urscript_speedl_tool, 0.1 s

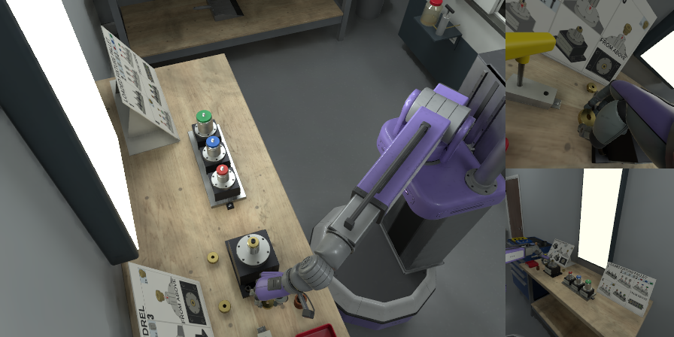R 41 1184 378, 0 100 0, -100 0 5, 26, tips 16 25 121, 22 67 123, 0 65 122, -8 29 71, -17 30 63. Base. Camera 2092, 0 82 58, 100 0 0

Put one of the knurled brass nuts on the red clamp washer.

speedl(in_tool([-0.005, 0.002, -0.239, 0.00, 0.04, -0.45]), a=5)
rq_move(223)
set_thumb([-0.010, -0.030, 0.025])
set_index([0.003, 0.015, 0.010])
set_middle([0.001, 0.017, 0.010])
set_ring([0.000, -0.003, -0.010])
set_little([0.000, 0.000, 0.000])
set_base([0.000, 0.000, 0.00])
